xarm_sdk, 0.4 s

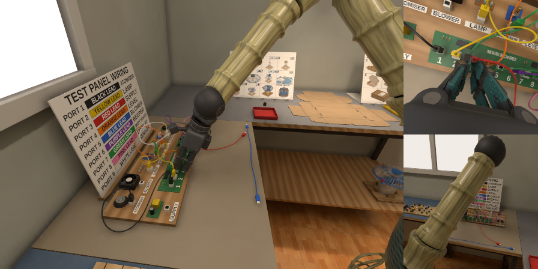R 750 -200 39, 36 2 -93, 4 -100 -1, 11. Camera 599 305 462, 15 -85 -51, -98 -17 0
arm.set_servo_cartesian([750.3, -199.6, 39.2, -179.5, -21.0, 2.0])
arm.set_gripper_position(83)

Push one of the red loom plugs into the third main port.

arm.set_servo_cartesian([749.5, -199.0, 27.4, -179.7, -20.6, 2.1])
arm.set_gripper_position(0)
